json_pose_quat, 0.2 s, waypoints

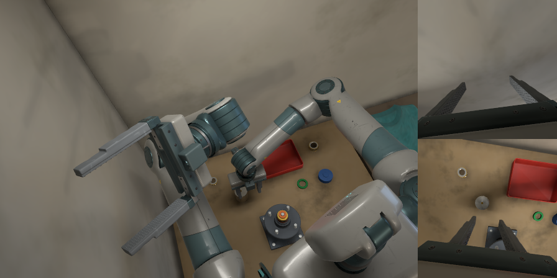R 476 14 131, 1 0 -100, -21 -98 0, 66. L 238 324 946, -36 88 30, -60 3 -80, 128. Camera -9 212 1379, 53 -12 -84, -45 -88 -16
{"right": {"position": [0.476, 0.014, 0.131], "rotation": [0.001, -0.994, 0.108, -0.004], "gripper": 0.066}, "left": {"position": [0.238, 0.324, 0.946], "rotation": [0.715, -0.588, 0.053, 0.375], "gripper": 0.128}}

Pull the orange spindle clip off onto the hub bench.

{"right": {"position": [0.421, -0.006, 0.164], "rotation": [-0.001, -0.994, 0.108, 0.000]}, "left": {"position": [0.238, 0.323, 0.946]}}
